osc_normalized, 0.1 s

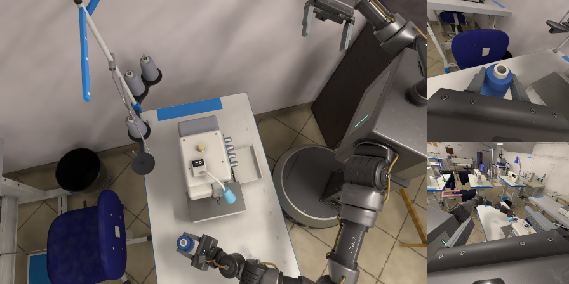R 368 90 627, -29 93 -24, 87 36 34, 110. L 468 721 119, 90 13 -42, 14 -99 0, 50. Camera 353 683 1205, 19 -31 -93, -86 -51 -1

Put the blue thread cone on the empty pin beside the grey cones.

[0.000, 0.000, 0.000, 0.000, 0.000, 0.000, -1.00, 0.094, -0.016, 0.103, 0.002, -0.005, -0.079, 0.39]
